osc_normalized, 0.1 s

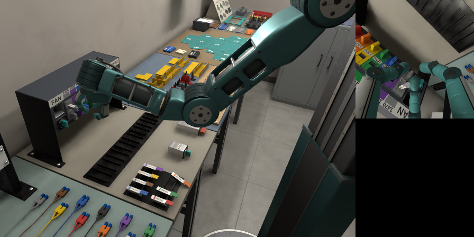R 597 -169 196, 31 -33 -89, 31 92 -23, 22, tips 0 -19 153, 17 10 153, -17 10 153. Base. Camera 395 551 684, -8 -81 -58, -100 4 7

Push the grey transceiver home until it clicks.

[0.032, -0.014, 0.000, -0.014, -0.009, -0.007, 0.71, 0.000, 0.000, 0.000, 0.000, 0.000, 0.000, 0.000, 0.000, 0.000, 0.000, 0.000, 0.000]
